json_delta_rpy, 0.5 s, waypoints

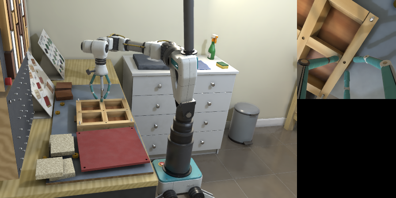R 489 -94 67, 0 6 -100, 2 -100 -6, 42, tips 0 -30 199, 22 14 199, -22 14 199. Base. Camera 632 1401 784, -25 -87 -43, -97 24 7

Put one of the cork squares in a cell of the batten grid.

{"arm": {"position": {"x": 3.6, "y": -2.8, "z": 19.8}, "rotation": {"roll": -0.2, "pitch": -0.8, "yaw": 0.0}, "grip": 0.28, "thumb": {"thumb_x": 0.0, "thumb_y": -1.5, "thumb_z": 0.0}, "index": {"index_x": 5.2, "index_y": 1.8, "index_z": 0.5}, "middle": {"middle_x": -5.7, "middle_y": 1.5, "middle_z": 0.5}}, "base": {"forward": 0.0, "left": 0.1, "turn_left": 0.0}}
